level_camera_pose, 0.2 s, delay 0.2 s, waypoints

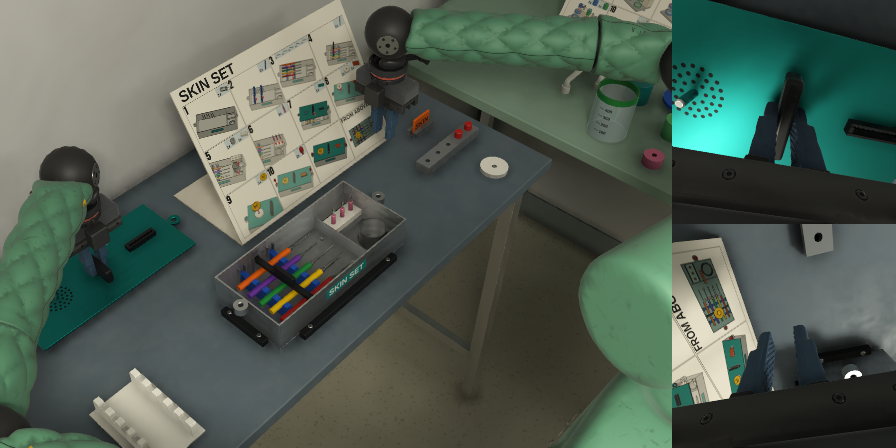R 101 985 1226, 0 100 -1, 75 0 -66, 20. L -402 1072 956, 0 100 0, 67 0 74, 14. Camera 1099, 1 71 70, 100 -1 0
R525746556500600499575500434020 L400768489500600500567500574014

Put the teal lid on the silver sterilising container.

R540746581500600500574500433020 L400768489500600500568500574000
